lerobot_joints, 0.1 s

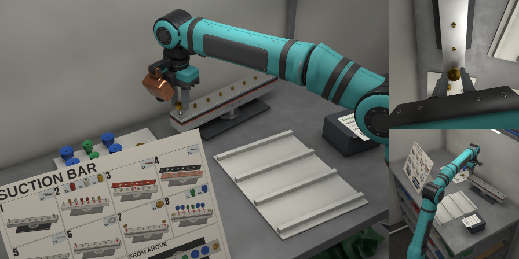R joints -14 24 65 0 90 -86, 874 204 124, 0 0 -100, -98 -18 0, 28. Base. Camera -31 877 849, 63 -50 -59, -65 -76 -4
{"j1.pos": -14.1, "j2.pos": 24.3, "j3.pos": 65.1, "j4.pos": -0.1, "j5.pos": 90.2, "j6.pos": -86.2, "grip.pos": 26, "forward.pos": 0.0, "left.pos": 0.0, "turn_left.pos": 0.0}

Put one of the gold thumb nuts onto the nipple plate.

{"j1.pos": -14.1, "j2.pos": 24.4, "j3.pos": 65.5, "j4.pos": -0.1, "j5.pos": 89.8, "j6.pos": -86.2, "grip.pos": 1, "forward.pos": 0.0, "left.pos": 0.1, "turn_left.pos": 0.0}
